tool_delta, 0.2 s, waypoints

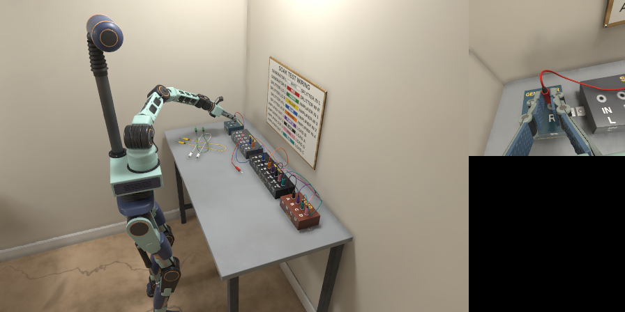R -13 981 2020, 73 58 37, 44 1 -90, 14. Base. Camera 1098, 0 54 84, 100 0 0

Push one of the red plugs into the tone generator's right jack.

R486499508500500500494 B500500500
